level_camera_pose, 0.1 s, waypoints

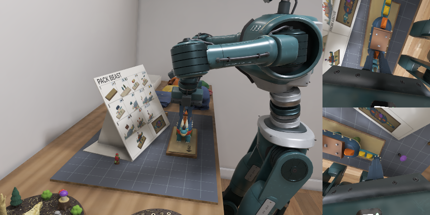R 136 334 1215, -1 100 0, -42 0 91, 0. L 112 342 1055, 3 98 20, 99 0 -13, 17. Base. Camera 461, 2 28 96, 100 -7 0
R534584554499600500458500591000 L528585514503598520599500487017 B500500500

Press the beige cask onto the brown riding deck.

R534582554499600500457500590000 L528584514502598520599501487017 B500499500
